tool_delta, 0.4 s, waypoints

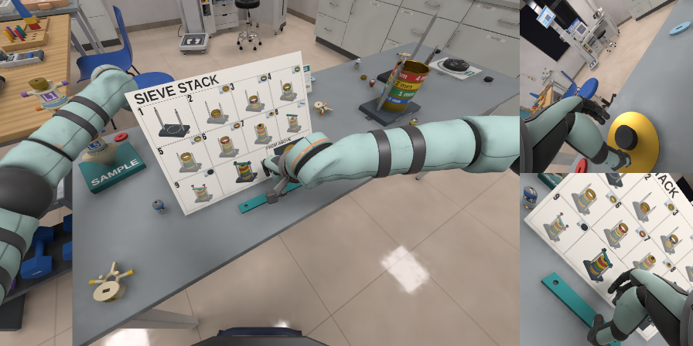R 33 414 290, 0 100 0, -45 0 89, 26, tips 13 13 91, 13 65 92, 6 36 62. L -342 413 536, 0 100 0, 26 0 -97, 58, tips 13 -1 104, 17 -71 105, 4 -71 105. Base. Head 0 36. Camera 475, 0 79 62, 100 0 0

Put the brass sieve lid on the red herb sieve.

R500502519499500498501t500500500i500500500m499500500 L500501503500500500492t500492500i500503500m500501500 B500500500
